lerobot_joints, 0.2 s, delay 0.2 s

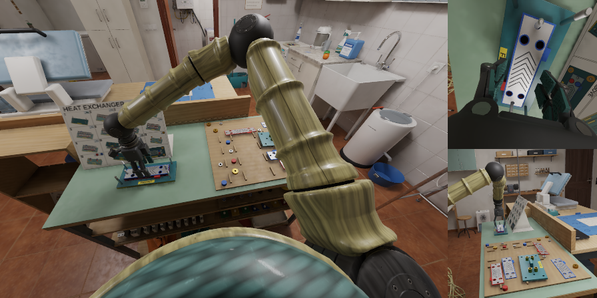R joints 117 6 60 102 -66 -61 3, 632 171 58, -1 0 -100, 98 -18 -1, 66. Torso joints 607. Base. Head -19 46. Camera 127 -27 597, 66 -23 -72, -33 -94 0
{"j1.pos": 116.7, "j2.pos": 6.2, "j3.pos": 60.0, "j4.pos": 102.1, "j5.pos": -65.8, "j6.pos": -60.9, "j7.pos": 2.7, "grip.pos": 58, "t1.pos": 606.6, "forward.pos": 0.0, "left.pos": 0.0, "turn_left.pos": 0.0, "pan.pos": -19.3, "tilt.pos": 45.6}

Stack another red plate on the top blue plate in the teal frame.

{"j1.pos": 120.2, "j2.pos": 13.7, "j3.pos": 61.4, "j4.pos": 104.7, "j5.pos": -63.9, "j6.pos": -65.1, "j7.pos": -2.4, "grip.pos": 58, "t1.pos": 605.7, "forward.pos": 0.2, "left.pos": 0.0, "turn_left.pos": 0.0, "pan.pos": -19.3, "tilt.pos": 45.6}
